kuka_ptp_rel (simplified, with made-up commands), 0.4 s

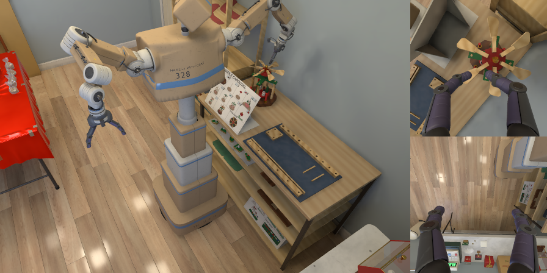R joints -7 132 1 103 -71 38 23, 287 -520 525, 0 0 -100, 0 100 0, 126, tips 0 -74 146, 0 74 147. L joints 20 121 -93 86 -38 40 16, -55 672 357, -19 -18 -97, -64 77 -2, 25, tips 0 21 146, 0 -21 146. Torso joints 747. Base. Camera 1216 -607 1417, -59 36 -72, 51 86 2

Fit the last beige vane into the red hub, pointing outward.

L: PTP_REL {A1 1.79, A2 6.49, A3 2.02, A4 12.67, A5 -1.17, A6 -5.43, A7 3.93}
L: GRIP(25.4)
